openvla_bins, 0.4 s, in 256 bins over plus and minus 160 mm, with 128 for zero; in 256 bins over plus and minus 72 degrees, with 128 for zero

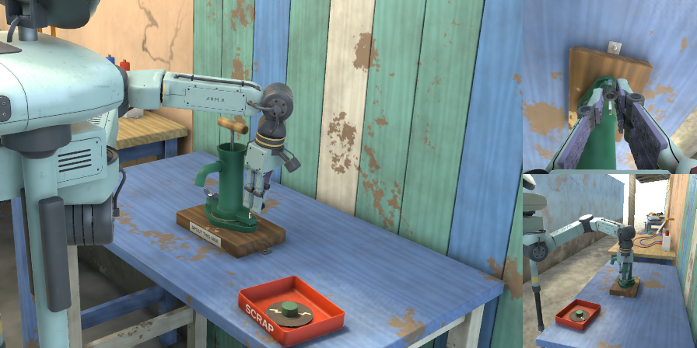R -11 62 1613, -18 88 44, -60 25 -76, 16. Base. Camera 727, 4 -94 -34

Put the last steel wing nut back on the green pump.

120 128 138 128 121 126 0 128 128 128
